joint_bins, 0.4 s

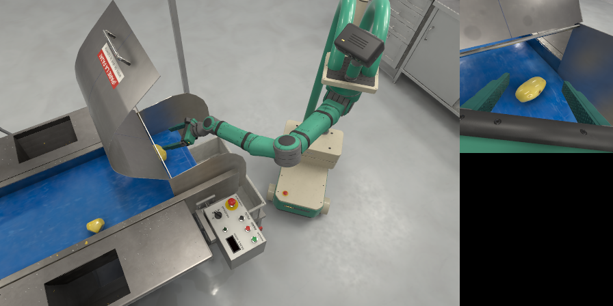R joints 20 100 106 99 -40 -34 109, 359 -761 1047, 12 -84 -53, -99 -12 -2, 108. Camera 1171 -201 2309, -53 -16 -83, -28 96 0

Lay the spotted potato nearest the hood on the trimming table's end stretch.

155 154 180 94 72 180 192 216
